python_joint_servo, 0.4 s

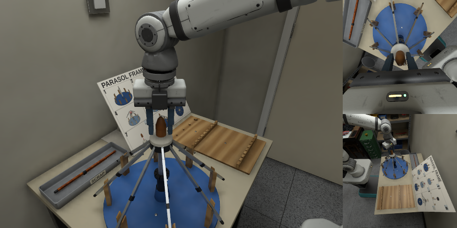R joints -12 9 103 0 68 59, 510 98 245, 0 -1 -100, -72 -69 0, 35. Torso joints 347. Base. Camera 208 404 537, 57 -65 -50, -75 -66 1
arm.servo_j([-0.216, 0.164, 1.793, -0.006, 1.182, 1.028])
arm.gripper.move(0.035)
torso.move(0.347)
base.move(0.000, 0.000, 0.000)

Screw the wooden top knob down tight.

arm.servo_j([-0.216, 0.163, 1.795, -0.007, 1.180, 0.118])
